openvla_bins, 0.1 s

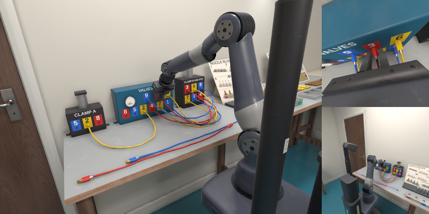R -10 -57 1018, -25 55 80, 88 -21 42, 21. Base. Camera 398, -7 -94 -33

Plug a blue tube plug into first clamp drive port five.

130 123 118 128 126 127 49 128 128 128
